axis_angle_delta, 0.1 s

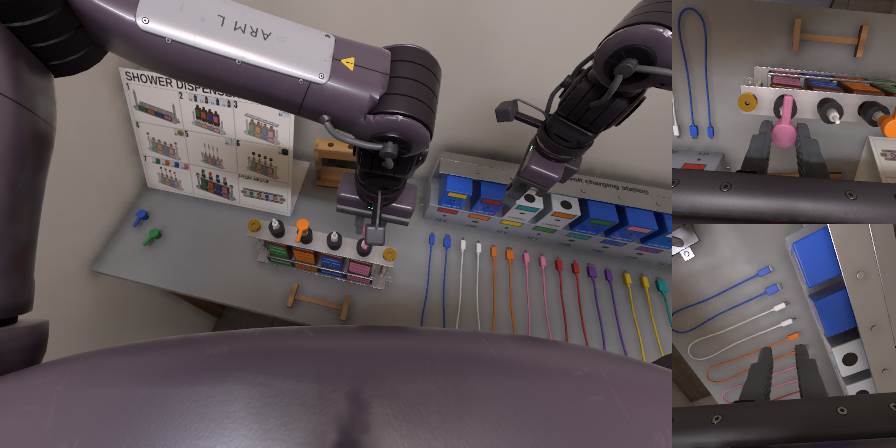R 429 -334 227, 0 0 -100, 84 -55 0, 22. L 364 -65 216, -1 1 -100, 25 97 0, 22. Base. Camera 121 -4 679, 48 -1 -88, -1 -100 0

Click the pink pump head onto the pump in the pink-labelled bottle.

right position: 0.0 0.0 0.0; rotation: -1.00 0.06 -0.04 0.1
left position: 0.0 0.1 -1.8; rotation: -0.38 -0.37 0.85 1.2; gripper: 0.0
base: 0.0 0.0 0.0
